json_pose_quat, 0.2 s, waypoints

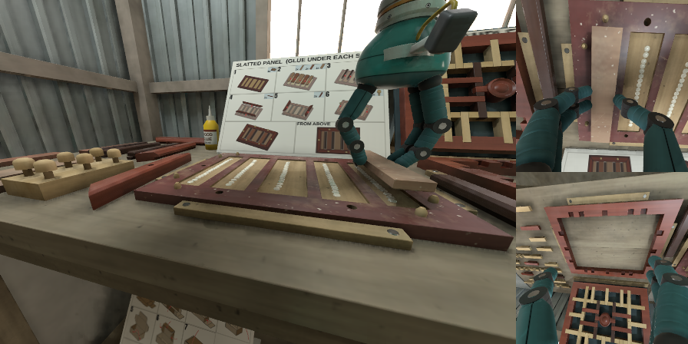R 370 -371 203, 29 -17 -94, 2 98 -17, 126, tips 0 -75 146, 12 74 147, -12 74 147. L 450 -84 45, 0 -1 -100, 1 100 -1, 29, tips 0 25 145, 12 -22 146, -12 -22 146. Base. Head 14 17. Camera 181 23 94, 93 23 -30, 25 -97 0
{"right": {"position": [0.370, -0.371, 0.203], "rotation": [0.148, -0.003, 0.985, -0.087], "gripper": 0.126, "thumb": [0.000, -0.075, 0.146], "index": [0.012, 0.074, 0.147], "middle": [-0.012, 0.074, 0.147]}, "left": {"position": [0.450, -0.084, 0.045], "rotation": [0.000, -0.007, -1.000, 0.006], "gripper": 0.029, "thumb": [0.000, 0.025, 0.145], "index": [0.012, -0.022, 0.146], "middle": [-0.012, -0.022, 0.146]}, "base": [0.000, 0.000, 0.000], "head": [0.248, 0.300]}

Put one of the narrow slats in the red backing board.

{"right": {"position": [0.370, -0.371, 0.202]}, "left": {"position": [0.449, -0.084, 0.044], "rotation": [-0.001, -0.008, -1.000, 0.007], "gripper": 0.014, "thumb": [0.000, 0.014, 0.142], "index": [0.012, -0.014, 0.144], "middle": [-0.012, -0.014, 0.144]}}
